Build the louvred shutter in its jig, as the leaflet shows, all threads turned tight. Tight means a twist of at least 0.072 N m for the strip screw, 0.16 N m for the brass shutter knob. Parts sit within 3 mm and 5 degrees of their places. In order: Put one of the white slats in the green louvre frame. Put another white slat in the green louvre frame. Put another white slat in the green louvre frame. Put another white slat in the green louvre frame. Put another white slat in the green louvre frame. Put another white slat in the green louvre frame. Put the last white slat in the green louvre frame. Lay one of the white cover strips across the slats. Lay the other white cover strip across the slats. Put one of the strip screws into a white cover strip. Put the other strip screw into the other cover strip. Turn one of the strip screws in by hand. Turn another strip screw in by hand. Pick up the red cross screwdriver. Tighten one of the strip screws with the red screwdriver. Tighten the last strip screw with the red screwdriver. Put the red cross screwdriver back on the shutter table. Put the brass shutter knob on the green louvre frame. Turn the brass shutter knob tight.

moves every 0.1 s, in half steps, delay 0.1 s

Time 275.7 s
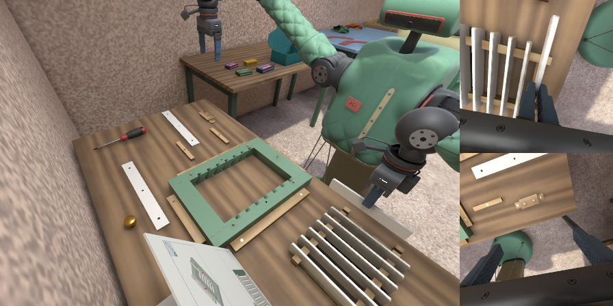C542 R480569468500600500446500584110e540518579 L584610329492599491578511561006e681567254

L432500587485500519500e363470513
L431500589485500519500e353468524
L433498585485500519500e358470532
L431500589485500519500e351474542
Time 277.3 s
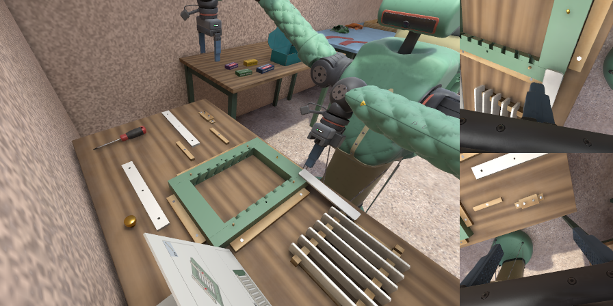C542 R480568468500600500446500584110e540518579 L560611358472592474573538557000e637557263

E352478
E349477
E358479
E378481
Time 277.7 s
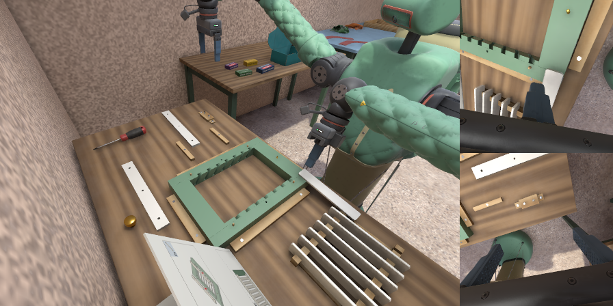C542 R480568468500600500446500584110e540518579 L560611358472592474573538557000e637557263

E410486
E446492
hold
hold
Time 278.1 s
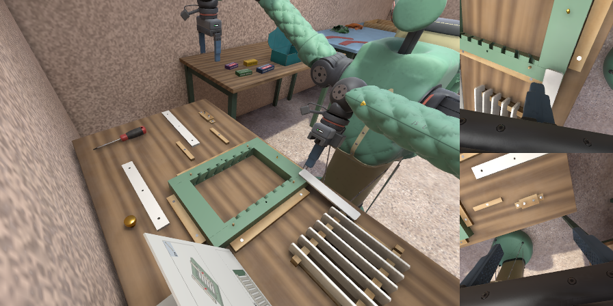C542 R480568468500600500446500584110e540518579 L560611358472592474573538557000e637557263

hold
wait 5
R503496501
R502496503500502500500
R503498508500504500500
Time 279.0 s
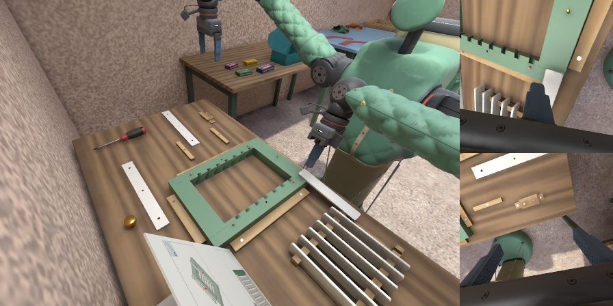C542 R480568468500600500446500584110e540518579 L560611358472592474573538557000e637557263

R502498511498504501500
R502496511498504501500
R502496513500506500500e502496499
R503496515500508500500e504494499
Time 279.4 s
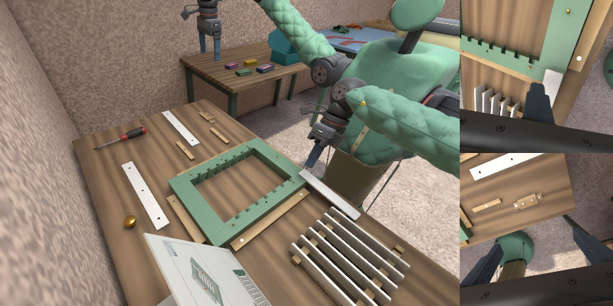C542 R480569470500600499449501586110e540520581 L560611358472592474573538557000e637557263

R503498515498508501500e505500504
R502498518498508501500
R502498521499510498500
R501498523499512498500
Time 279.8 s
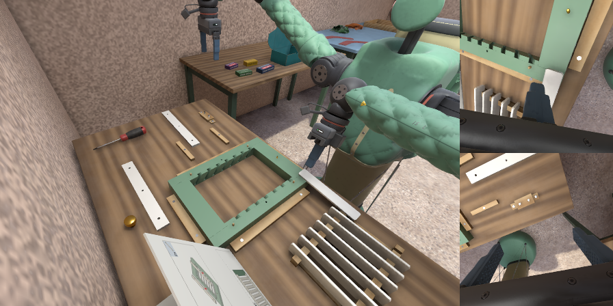C542 R480569474500600498454502589110e543521584 L560611358472592474573538557000e637557263

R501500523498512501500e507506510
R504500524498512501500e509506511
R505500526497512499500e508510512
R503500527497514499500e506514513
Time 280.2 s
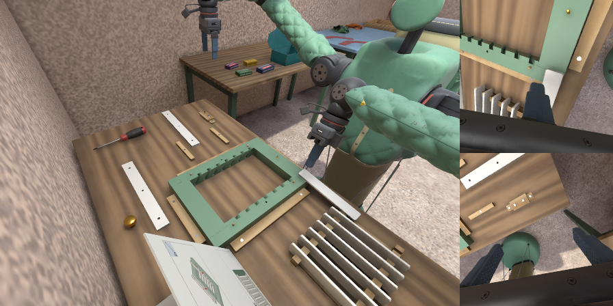C542 R479569478500600497461503592110e545523588 L560611358472592474573538557000e637557263

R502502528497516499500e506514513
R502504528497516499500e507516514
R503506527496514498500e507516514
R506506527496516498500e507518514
